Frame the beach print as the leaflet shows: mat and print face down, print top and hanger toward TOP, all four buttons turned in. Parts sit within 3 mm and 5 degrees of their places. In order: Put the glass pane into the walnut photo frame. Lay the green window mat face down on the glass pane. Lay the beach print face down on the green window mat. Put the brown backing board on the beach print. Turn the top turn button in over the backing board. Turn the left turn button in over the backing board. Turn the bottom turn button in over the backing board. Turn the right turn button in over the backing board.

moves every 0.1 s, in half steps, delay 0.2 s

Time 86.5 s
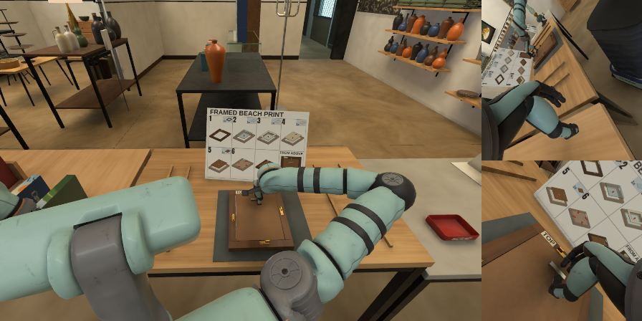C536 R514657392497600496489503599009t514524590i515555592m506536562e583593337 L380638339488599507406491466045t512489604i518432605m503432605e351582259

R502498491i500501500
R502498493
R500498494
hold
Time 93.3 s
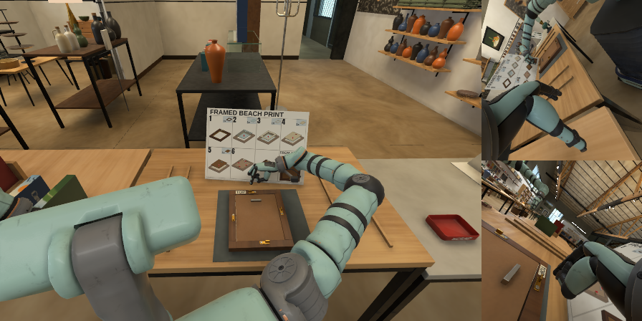C536 R510648408448584487415449511000t518537567i515540604m505537563e577603348 L381636339495599511405499468080t512510603i518411604m503411605e350583257

hold
R499520498
R499540496
R495532489
R494512481
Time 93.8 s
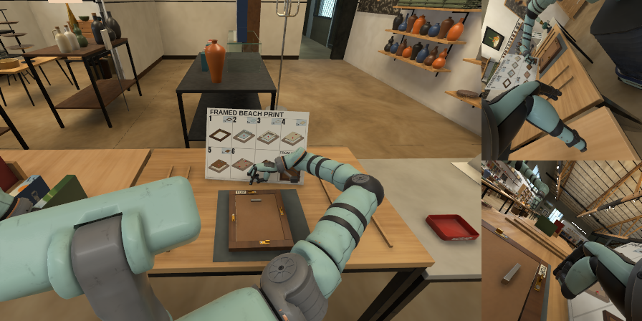C536 R509652408448584487415449511000t518537567i515540604m505537563e576605349 L380636339495599511405499468080t512510603i518411604m503411605e350583257

R497500476
R501496475
R507498475
R512498478
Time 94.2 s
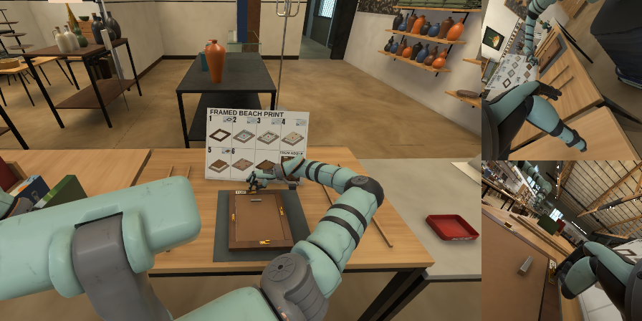C536 R509655405448584487415449511000t518537567i515540604m505537563e578604347 L381636339495599511405499468080t512510603i518411604m503411605e350583257

R516496483499498498500i499500500
R515496487
R510492493
R502486493i500498499
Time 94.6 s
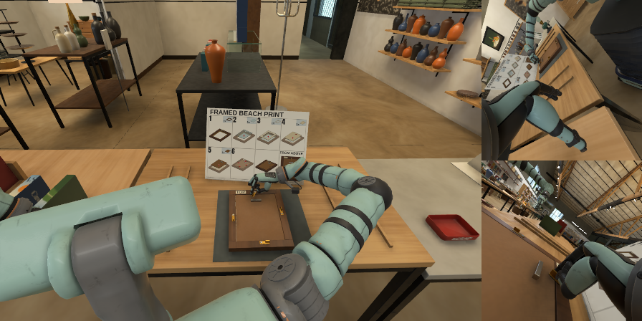C536 R511655401449585487414450510000t518537567i514541605m505537563e580602344 L380636339495599511405499468080t512510603i518411604m503411605e350583257

R488478483
R471472467i500498499
R453480443i500499500
R442490426i500499500
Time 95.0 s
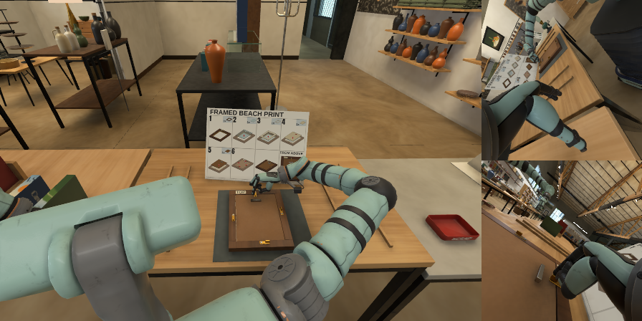C536 R510652398449585487414450511000t518537567i515539604m505537563e582599342 L381636339495599511405499468080t512510603i518411604m503411605e350583257

R437496417i500501500
R439498416
R449502428
R460508443
